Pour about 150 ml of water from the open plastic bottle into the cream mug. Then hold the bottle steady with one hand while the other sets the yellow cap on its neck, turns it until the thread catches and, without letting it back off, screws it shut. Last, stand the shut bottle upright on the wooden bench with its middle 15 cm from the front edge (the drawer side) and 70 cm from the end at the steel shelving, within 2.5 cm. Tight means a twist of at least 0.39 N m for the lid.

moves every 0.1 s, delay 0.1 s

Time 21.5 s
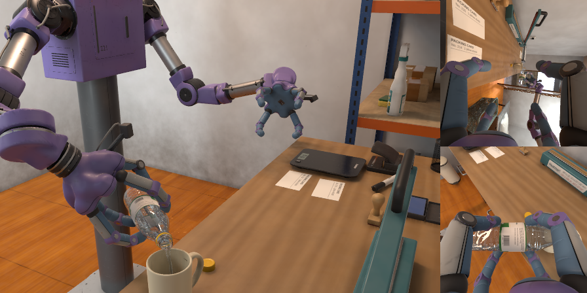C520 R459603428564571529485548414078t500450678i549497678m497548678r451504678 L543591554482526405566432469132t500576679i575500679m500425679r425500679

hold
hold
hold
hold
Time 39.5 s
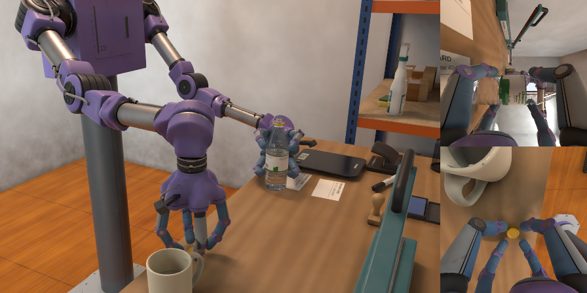C520 R483627435500600500470500596043t500468679i531500678m500531679r469500678 L538612521484501401570429488093t500556679i557500679m500443679r443500679

R500506500 Lt500493498i489500497m500511497r511500497
R500506500 Lt500487496i481500494m501519494r520501494
R500506500 Lt500484495i478499493m501523493r523501493
R500500500 Lt500485496i481497495m502520495r520503495
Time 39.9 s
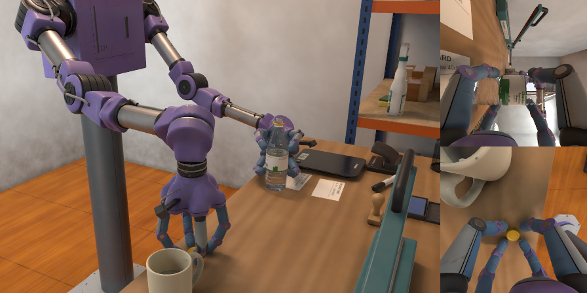C520 R483629435500600500471500596043t500469679i531500678m500531679r469500678 L538612521484501401570429488086t500553678i551502677m498448678r448498678

Lr517504495
Li484495496m504516496r516505496
Lr516506496
hold
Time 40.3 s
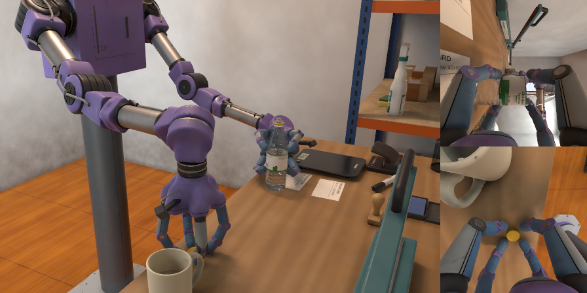C520 R483629435500600500470500596043t500468679i531500678m500532679r469500678 L538612522484501401570429488081t500551678i549502677m498451677r450498677

hold
Rt500501500m500499500 Li485495495m505515495r516506495
Rt500505500i496500500m500495500r504500500
Li485494495m506515495r516507495
